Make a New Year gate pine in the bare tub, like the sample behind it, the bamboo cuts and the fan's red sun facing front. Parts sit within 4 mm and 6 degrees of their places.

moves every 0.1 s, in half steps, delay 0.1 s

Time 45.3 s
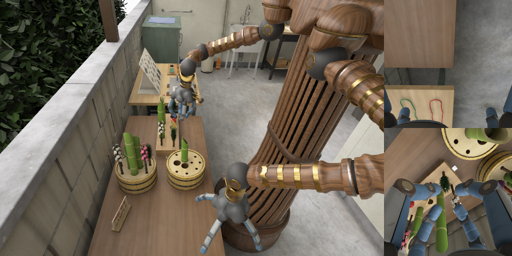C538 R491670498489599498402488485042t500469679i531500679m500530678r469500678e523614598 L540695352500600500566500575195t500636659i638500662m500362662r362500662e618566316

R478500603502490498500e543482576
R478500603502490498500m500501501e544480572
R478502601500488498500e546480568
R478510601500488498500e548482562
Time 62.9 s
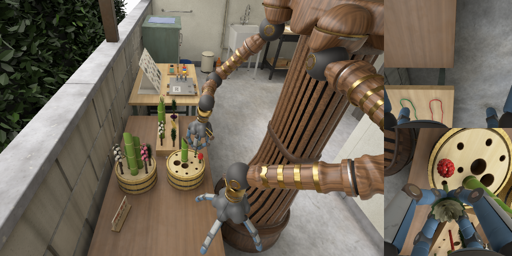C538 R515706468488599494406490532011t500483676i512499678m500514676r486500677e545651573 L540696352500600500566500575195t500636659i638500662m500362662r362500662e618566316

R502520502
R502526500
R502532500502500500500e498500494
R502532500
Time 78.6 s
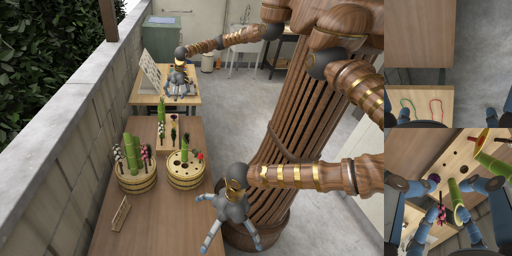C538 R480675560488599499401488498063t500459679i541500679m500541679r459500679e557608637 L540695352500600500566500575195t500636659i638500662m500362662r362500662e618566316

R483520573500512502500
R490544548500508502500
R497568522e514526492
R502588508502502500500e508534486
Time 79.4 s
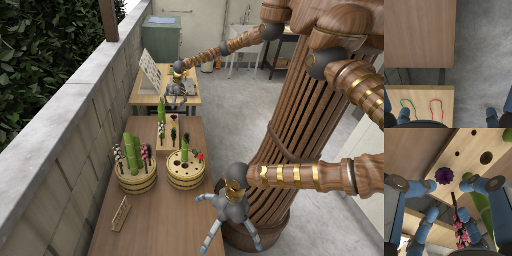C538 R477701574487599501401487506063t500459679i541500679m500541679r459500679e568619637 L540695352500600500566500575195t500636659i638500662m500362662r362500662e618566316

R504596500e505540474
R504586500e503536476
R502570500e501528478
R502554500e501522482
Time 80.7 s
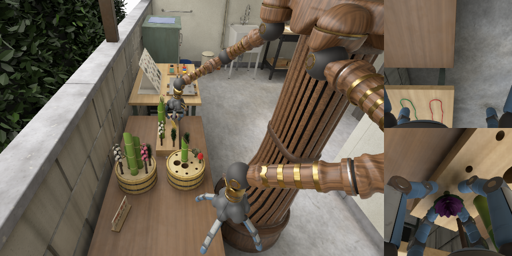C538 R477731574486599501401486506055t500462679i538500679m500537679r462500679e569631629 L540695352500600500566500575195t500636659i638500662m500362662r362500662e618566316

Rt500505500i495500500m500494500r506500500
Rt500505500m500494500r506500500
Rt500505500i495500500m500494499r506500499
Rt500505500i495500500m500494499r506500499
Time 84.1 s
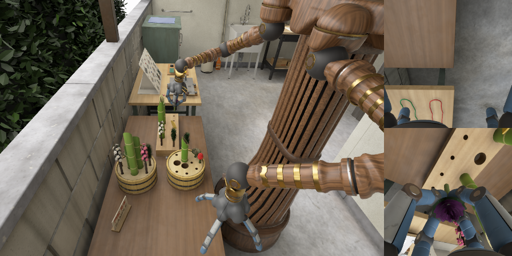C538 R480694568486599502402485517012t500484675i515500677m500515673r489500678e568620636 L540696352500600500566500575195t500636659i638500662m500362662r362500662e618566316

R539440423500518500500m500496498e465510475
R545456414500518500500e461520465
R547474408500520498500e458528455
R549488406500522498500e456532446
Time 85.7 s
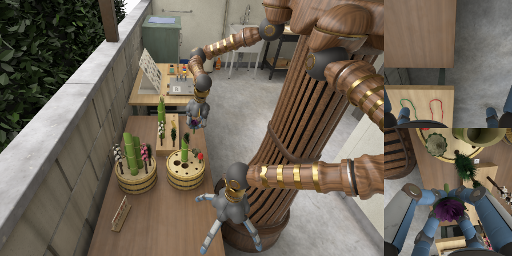C538 R512681483491599511432486572012t500484675i515499677m500515674r489500678e517616583 L540696352500600500566500575195t500636659i638500662m500362662r362500662e618566316

R514500396498518502500t500503498e486516389
R514500396498518502500i484500490e490512390
R511508400498518502500e496510394
R511524406498516502500e503512404
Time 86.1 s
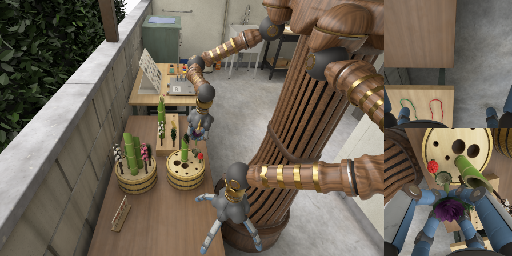C538 R515682460492599512444486581012t500484675i514499677m500515674r489500677e513620558 L540696352500600500566500575195t500636659i638500662m500362662r362500662e618565316

R511548424498514502500i484500491e513520422
R508572448498512502500e520528449
R503578472496510502500e523532473
R500570492496508502500e530540491
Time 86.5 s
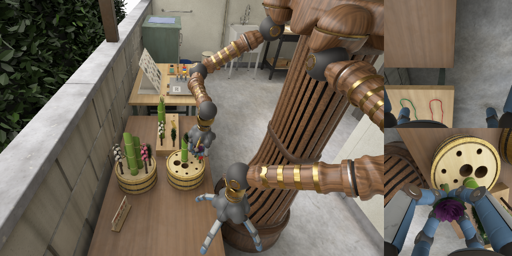C538 R517694444494599514453485587012t500484675i514499677m500515674r489500677e516624540 L540696352500600500566500575195t500636659i638500662m500362662r362500662e618565316

R500546502e524532499
R500520504
hold
hold
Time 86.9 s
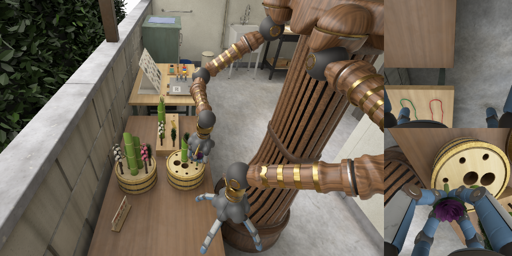C538 R516703444494599513455486588012t500484675i515499677m500515674r489500677e520630539 L540695352500600500566500575195t500636659i638500662m500362662r362500662e618565316

R502498504
R502504504
R502514504
R502522504i484499490
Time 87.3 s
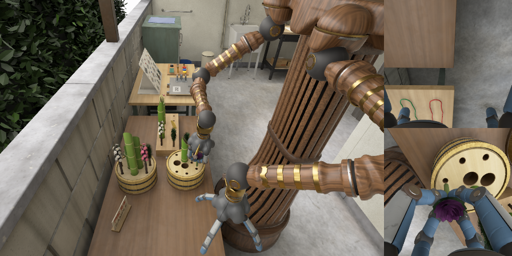C538 R516704444493599512455486588012t500484675i515499677m500515674r489500677e520631540 L540696352500600500566500575195t500636659i638500662m500362662r362500662e618565316

R502526502
R502528502
R502528504496500500500
R502530506494500502500e508510512
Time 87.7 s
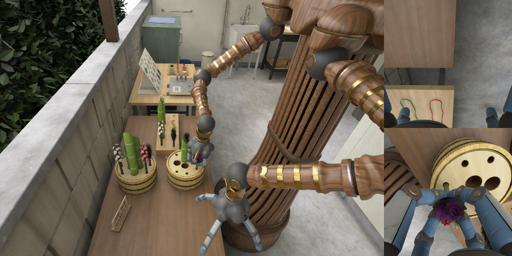C538 R516710444494599512455486588012t500484675i514499677m500515674r489500677e522633540 L540696352500600500566500575195t500636659i638500662m500362662r362500662e618565316

R502532508492500502500r517500490e508512514
R504530508492500502500e510514514
R504524506494500502500
R502514504
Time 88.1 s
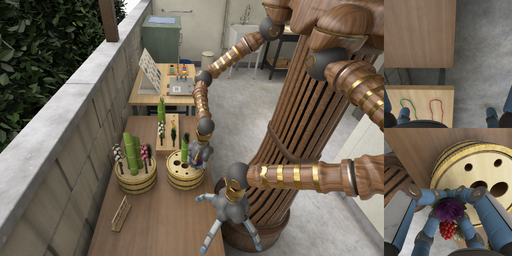C538 R517717445493599507456490589012t500484675i514499677m500515674r489500678e524636543 L540695352500600500566500575195t500636659i638500662m500362662r362500662e618566316

R502506502498500500500i484500491
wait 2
Ri483500490
Rt500501499i491500495m500498499r509500495
Rt500499500i499500500m500499500r501500500
Ri501500500m500501500r499500500
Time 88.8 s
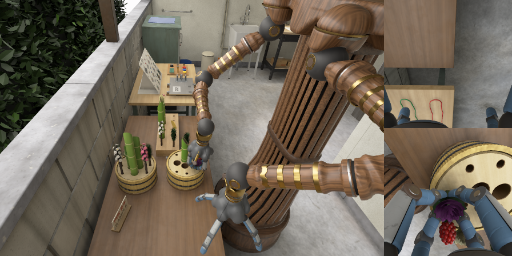C538 R517719445493600506456491589013t500483675i515499677m500516674r488500678e525637545 L540696352500600500566500575195t500636659i638500662m500362662r362500662e618565316

Rt500499500i502500500m500502500r498500500
Rt500498499i502500499m500502499r498500499
Rt500497500i503500500m500503500r497500500
Rt500489502i513500500m500512502r486500500
Rt500482503i519500501m500520504r478500501
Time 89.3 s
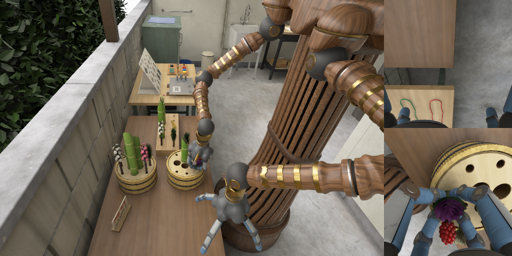C538 R517719445493600506456491589018t500481674i518499677m500518674r486500678e525637545 L540696352500600500566500575195t500636659i638500662m500362662r362500662e618565316

Rt500480503i520501501m500522504r477500501
Rt500487502r483500501
Rt500495502m500507502
Rt500500501m500501501
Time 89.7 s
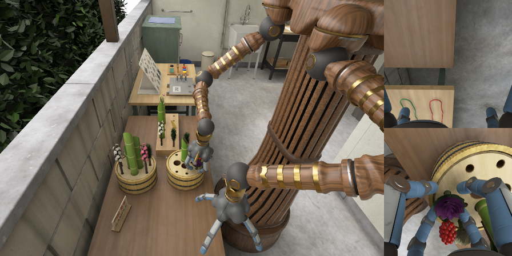C538 R517719445493600506456491589059t500460678i537500678m500539678r464500678e525637545 L540696352500600500566500575195t500636659i638500662m500362662r362500662e618565316

R502488502
R502472502
R502446502e484482499
R502420502e476472499
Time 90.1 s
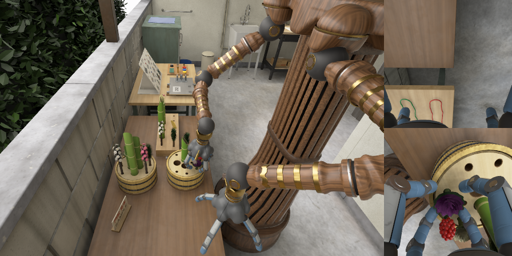C538 R517716445493600506456491589061t500460679i540500678m500540679r460500679e525637545 L540696352500600500566500575195t500636659i638500662m500362662r362500662e618565316

R498402506e474468499
R496394510500500498500e474466503
R491394520e474464511
R483398533500500498500e473464521
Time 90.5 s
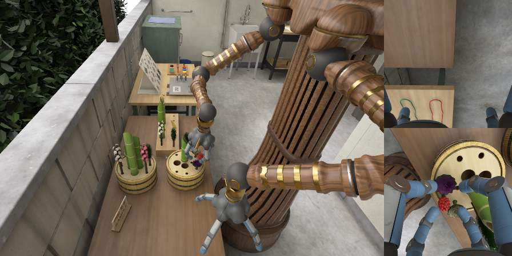C538 R516696446493600505455492589060t500460679i540500678m500540679r460500679e520630546 L540696352500600500566500575195t500636659i638500662m500362662r362500662e618565316

R472410549498500496500e477466537
R462424565e482470553
R455442579500500496500e492476566
R449458586498500496500e499480574
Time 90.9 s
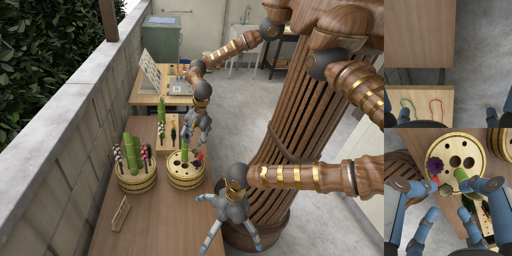C538 R510676456494600504455494589060t500460679i540500678m500540679r460500679e515623556 L540696352500600500566500575195t500636659i638500662m500362662r362500662e618566316

R445476592e495466586
R445490594500502496500e493454590
R443502594500502496500e505468584
R443510594498500496500e519488579
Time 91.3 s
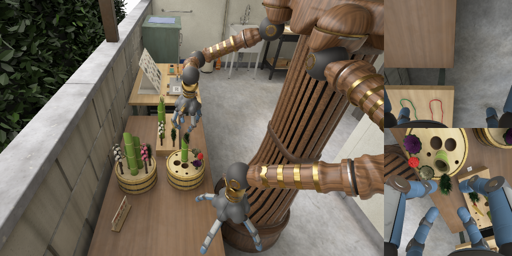C538 R498670475496600502455496589060t500460679i540500678m500540679r460500679e515617576 L540696352500600500566500575195t500636659i638500662m500362662r362500662e618565316

R447524590e526498571
R449538586498500498500e530504561
R459558573e530514545
R470580553e529524527
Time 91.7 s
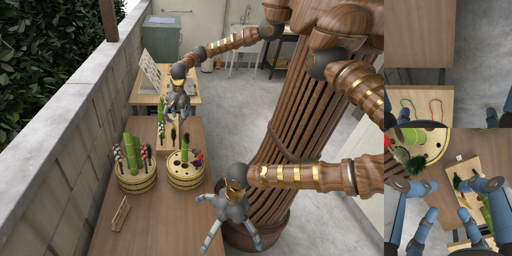C538 R486676495499600501455499589060t500460679i540500678m500540679r460500679e521616592 L540695352500600500566500575195t500636659i638500662m500362662r362500662e618565316

R483588531500500500500e526532509
R494586512e520532497
R500576504e514528490
R504560502e512524490
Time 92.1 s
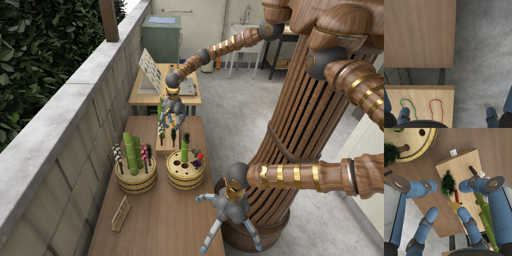C538 R481694502500600500455500589060t500460679i540500678m500540679r460500679e527622596 L540695352500600500566500575195t500636659i638500662m500362662r362500662e618566316

R504536502e508516494
hold
R502500502
hold
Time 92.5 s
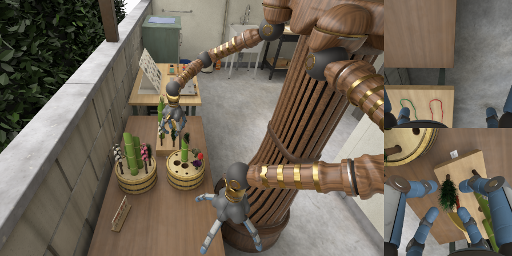C538 R481704502500600501455499589060t500460679i540500678m500540679r460500679e529625595 L540696352500600500566500575195t500636659i638500662m500362662r362500662e618566316

hold
Rt500505500i496500500m500495500r505500500
hold
Rt500505500m500495500
Rt500505500i496500500m500495500r505500500
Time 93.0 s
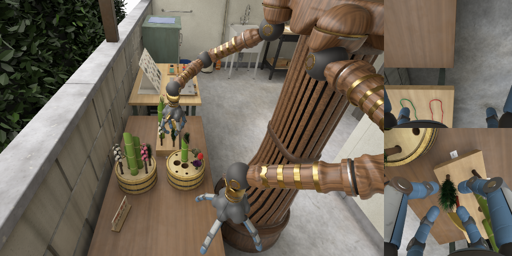C538 R481703502500600501455499589052t500464679i537500678m500536679r463500679e529625595 L540696352500600500566500575195t500636659i638500662m500362662r362500662e618566316

Rt500505500i496500500m500495500r505500500
Rt500505500i496500500m500495500
Rt500505500i496500500m500495500r505500500
Rt500501500i496500500m500499500r505500500
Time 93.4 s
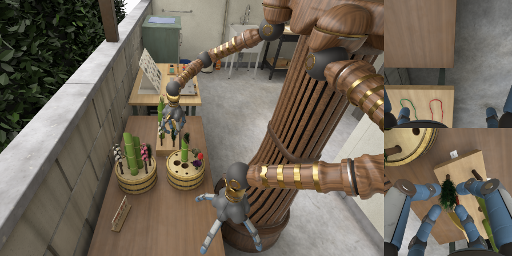C538 R481703502500600501455499589043t500470679i533500678m500532679r468500679e529625595 L540696352500600500566500575195t500636659i638500662m500362662r362500662e618566316

Ri496500500r505500500
Rt500504498i498500499m500495498r503500498
Rt500508497i494500497m500490496r507500496
Ri493500497
R502488502i493500497
R502468502
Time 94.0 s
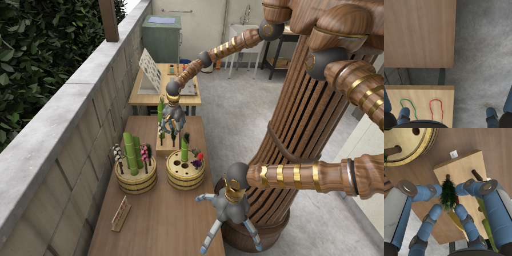C538 R481703502500600501455499589040t500471679i531500679m500531679r470500678e529625595 L540696352500600500566500575195t500636659i638500662m500362662r362500662e618566316

R502444502
R502418500e480466505
R500404490e470458497
R499406472500498498500e461458479
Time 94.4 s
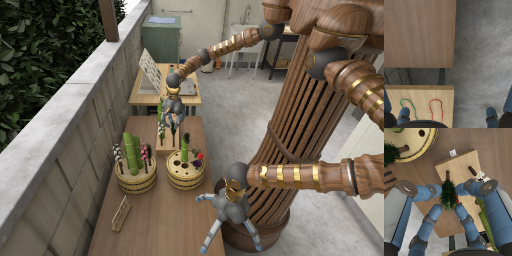C538 R481689502499600500455499589040t500471679i531500679m500531679r470500678e526621597 L540695352500600500566500575195t500636659i638500662m500362662r362500662e618565316

R498420448500496498500e455464456
R495438424e450470432
R493456408500496500500e451476414
R496472398500494500500e457480406
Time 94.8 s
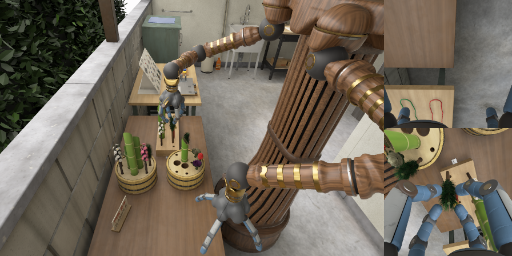C538 R480674491500600500453500589040t500471679i531500679m500531679r470500678e517613588 L540696352500600500566500575195t500636659i638500662m500362662r362500662e618566316

R496484396e463482403
R494492398498496500500e469484401
R494496398498494502500e475484399
R494500396498494502500e482484397
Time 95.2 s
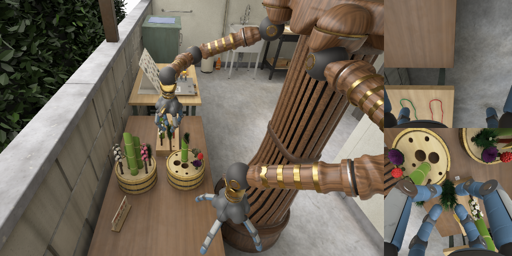C538 R478670465501600501450500586040t500471679i531500679m500531679r470500678e509609567 L540696352500600500566500575195t500636659i638500662m500362662r362500662e618565316

R500500396498496502500e486482397
R509498400498496502500
R529498415498496502500
R552498438498496502500
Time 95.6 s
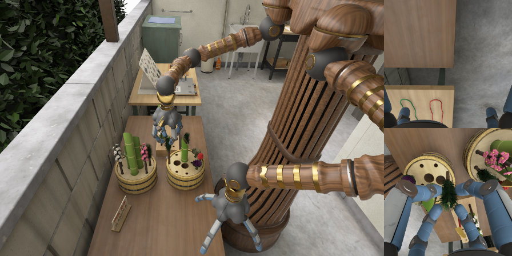C538 R479670441501600501447500585040t500471679i531500679m500531679r470500678e506605544 L540696352500600500566500575195t500636659i638500662m500362662r362500662e618565316

R575500467498496502500e507510474
R592502491498496502500e508518498
R588506505e510524506
R568512508e510522502
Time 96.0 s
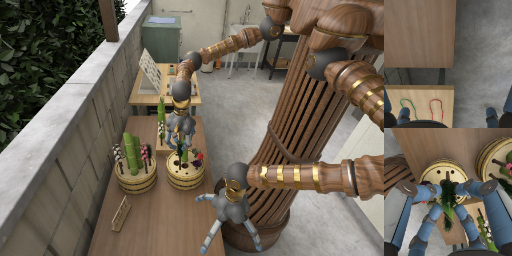C538 R493670434500600500445500583040t500471679i531500679m500531679r470500678e507608538 L540696352500600500566500575195t500636659i638500662m500362662r362500662e618565316

R542512505500498498500e506514498
R518506501
hold
R500498502
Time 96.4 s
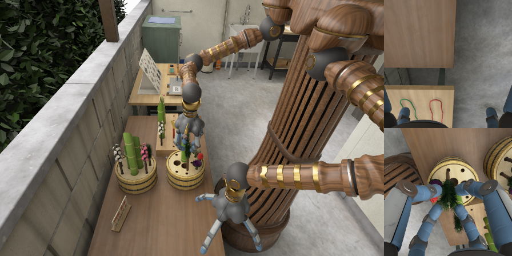C538 R503673435500600500444500583040t500471679i531500679m500531679r470500678e508611539 L540696352500600500566500575195t500636659i638500662m500362662r362500662e618566316

hold
hold
R500508504
R500520504
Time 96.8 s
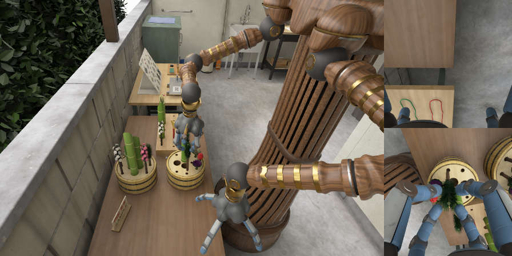C538 R503673435500600500444500583040t500471679i531500679m500531679r470500678e508611539 L540695352500600500566500575195t500636659i638500662m500362662r362500662e618565316

R500526504
R502528504
R506530502
R508532500500500502500t500506498i493501497m499491497r506499498e506510494
